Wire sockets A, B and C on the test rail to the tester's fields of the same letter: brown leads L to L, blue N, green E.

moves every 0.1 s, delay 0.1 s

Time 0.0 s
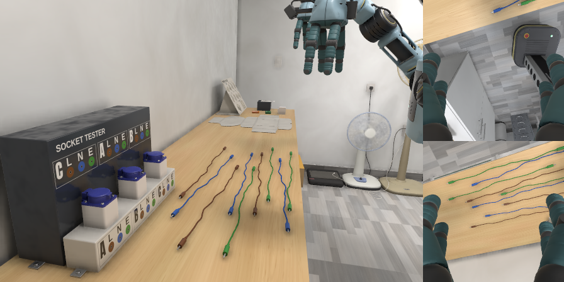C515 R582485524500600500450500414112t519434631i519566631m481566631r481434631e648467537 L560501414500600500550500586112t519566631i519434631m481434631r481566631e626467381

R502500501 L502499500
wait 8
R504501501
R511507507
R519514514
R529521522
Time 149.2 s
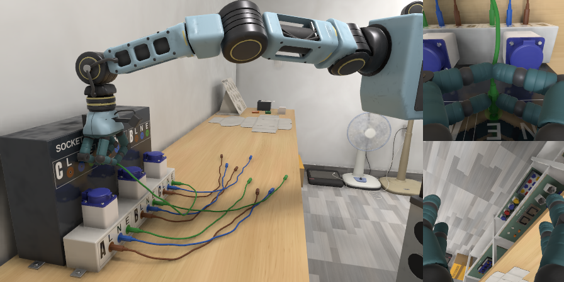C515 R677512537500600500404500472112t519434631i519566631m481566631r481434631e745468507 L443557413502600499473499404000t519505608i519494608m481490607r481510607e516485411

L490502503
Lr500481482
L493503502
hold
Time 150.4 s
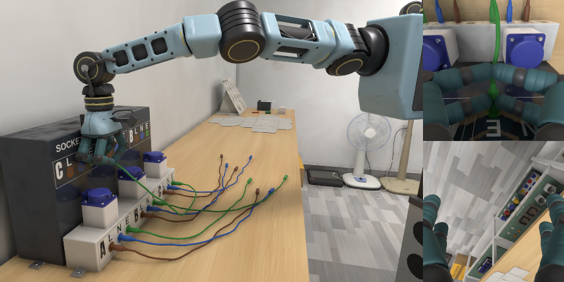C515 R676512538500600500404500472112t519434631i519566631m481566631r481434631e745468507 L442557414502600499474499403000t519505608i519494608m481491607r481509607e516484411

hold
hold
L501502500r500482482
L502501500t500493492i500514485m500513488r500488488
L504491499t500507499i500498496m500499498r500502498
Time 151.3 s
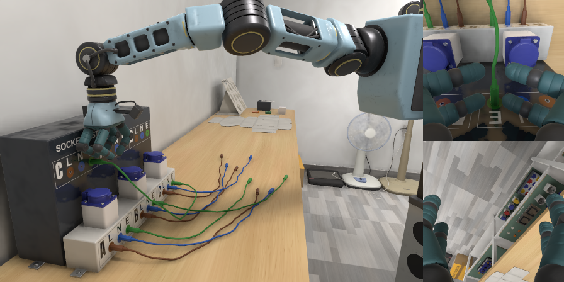C515 R676511538501600500404500472112t519434631i519566631m481566631r481434631e745468507 L446551413502600498471499404023t519521609i519482608m481481608r481519608e518480407

L560497522501518499500i500497500
L562510535501522499500e528473479
L561517542501524499500e522480486
L560520545501526499500
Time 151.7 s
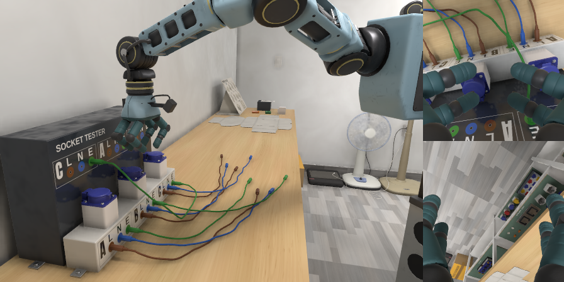C515 R676511537500600500404500472112t519434631i519566631m481566631r481434631e745468507 L465550421501600498450499413030t519523609i519477609m481477609r481523609e530468396

L560520546501527499500
L560520546501529499500
L560520546501530499500
L559520546501530499500
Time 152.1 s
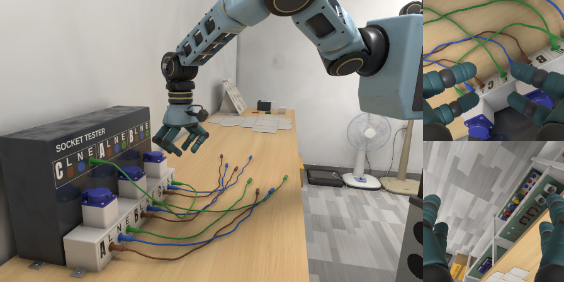C515 R676511538500600500404500472112t519434631i519566631m481566631r481434631e745468507 L486557437500600498424499434030t519523609i519477609m481477609r481523609e534464394

L559520546501531499500
L559520546501531499500
L559520546501531499500
L559520545501531499500
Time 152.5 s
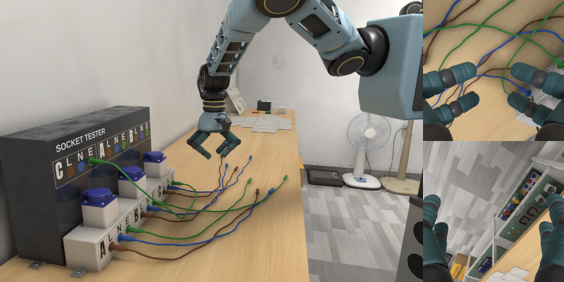C515 R676511538500600500404500472112t519434631i519566631m481566631r481434631e745468507 L506564453500600498406499467030t519523609i519477609m481477609r481523609e531464397

L559520545501531499500
L559520545501530499500
L558519545501529499500
L557519545501528499500
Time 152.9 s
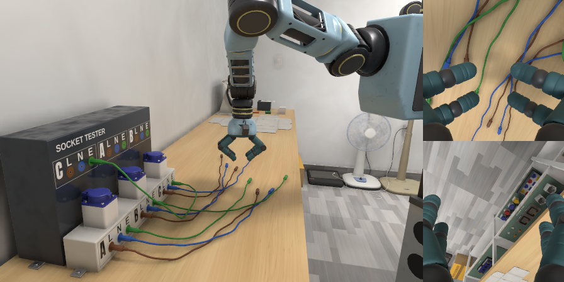C515 R676511538500600500404500472112t519434631i519566631m481566631r481434631e745468507 L526572470500600497400500504030t519523609i519477609m481477609r481523609e521472406

L558519544501527499500
L558520544501525499500
L557519544501523500500
L553517541501520500500e500562554
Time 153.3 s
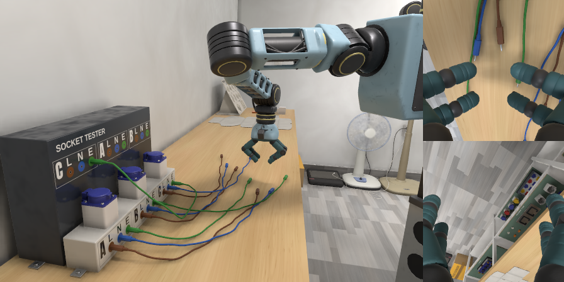C515 R676511538500600500404500472112t519434631i519566631m481566631r481434631e745468507 L546579486500600498406501535030t519523609i519477609m481477609r481523609e512492423

L548515536501517500500
L539512529501513500500
L530510522501510500500
L518505513
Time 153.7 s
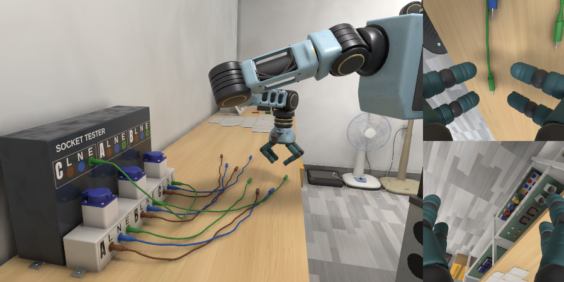C515 R676512538500600500404500472112t519434631i519566631m481566631r481434631e745468507 L562584498499600498415501553030t519523609i519477609m481477609r481523609e513512441

L509502505
hold
L500500499
hold
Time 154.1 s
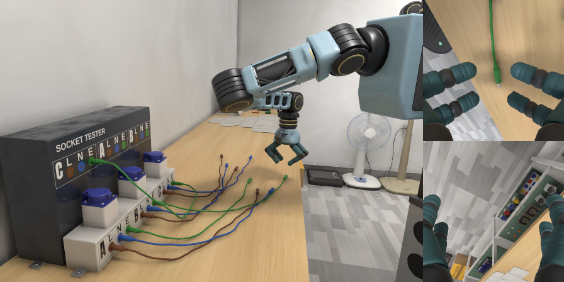C515 R676512538500600500404500472112t519434631i519566631m481566631r481434631e745468507 L566585501499600498417500556030t519523609i519477609m481477609r481523609e515516446

hold
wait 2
L499500499
hold
hold
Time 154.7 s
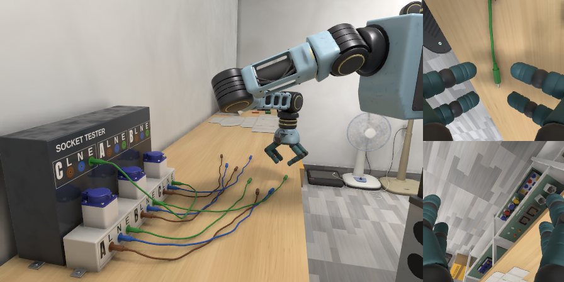C515 R676512538500600500404500472112t519434631i519566631m481566631r481434631e745468507 L565585501499600499417500556030t519523609i519477609m481477609r481523609e515516446

hold
L502509501500497500500t500495500i500505500m500505500r500495500
L503520504500493500500
L504529505500489500500t500495500i500505500m500505500r500495500
L503533505501487500500t500498499i500503499m500503498r500497498
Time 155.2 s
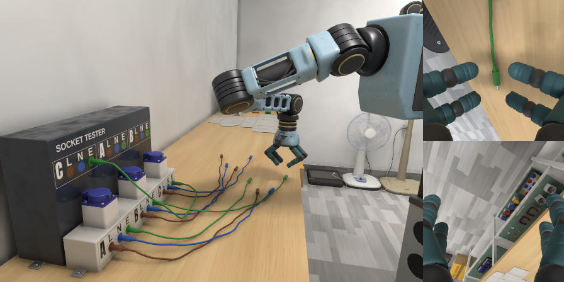C515 R676512538500600500404500472112t519434631i519566631m481566631r481434631e745468507 L565588501500600498415500553024t519520609i519480609m481480609r481520609e516518446

L502532503501490500500t500493496i500510495m500510494r500490494
L501528502501494500500t500497498i500504498m500504497r500496497
L501522500t500494497i500508495m500509495r500491495
L501516499t500502502i500497503m500497503r500503503
